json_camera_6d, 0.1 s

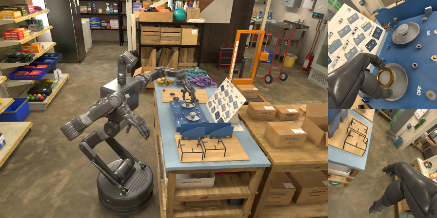R -142 131 1226, -3 87 49, 97 15 -21, 96, tips 15 -12 123, 21 106 124, 4 106 125, -13 107 122, -28 104 102. L 202 -75 1888, -3 87 49, -78 -33 54, 65, tips 15 -7 125, 24 -87 126, 6 -87 125, -10 -40 66, -21 -39 58. Base. Camera 962, 3 -87 -49
{"right": {"position": [-0.142, 0.131, 1.226], "rotation": [0.260, -0.467, 0.845, 0.965, 0.154, -0.212], "gripper": 0.096, "thumb": [0.015, -0.012, 0.123], "index": [0.021, 0.106, 0.124], "middle": [0.004, 0.106, 0.125], "ring": [-0.013, 0.107, 0.122], "little": [-0.028, 0.104, 0.102]}, "left": {"position": [0.202, -0.075, 1.888], "rotation": [-0.628, 0.361, -0.690, -0.778, -0.329, 0.536], "gripper": 0.065, "thumb": [0.015, -0.007, 0.125], "index": [0.024, -0.087, 0.126], "middle": [0.006, -0.087, 0.125], "ring": [-0.010, -0.040, 0.066], "little": [-0.021, -0.039, 0.058]}, "base": [0.000, 0.000, 0.000]}

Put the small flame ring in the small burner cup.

{"right": {"position": [-0.143, 0.131, 1.226], "rotation": [0.260, -0.466, 0.846, 0.965, 0.154, -0.212], "gripper": 0.096, "thumb": [0.015, -0.012, 0.123], "index": [0.021, 0.106, 0.124], "middle": [0.004, 0.106, 0.125], "ring": [-0.013, 0.107, 0.122], "little": [-0.028, 0.104, 0.102]}, "left": {"position": [0.202, -0.083, 1.884], "rotation": [-0.628, 0.361, -0.690, -0.778, -0.329, 0.536], "gripper": 0.065, "thumb": [0.015, -0.008, 0.125], "index": [0.024, -0.086, 0.126], "middle": [0.006, -0.086, 0.125], "ring": [-0.010, -0.040, 0.066], "little": [-0.021, -0.038, 0.059]}, "base": [0.000, 0.000, 0.000]}
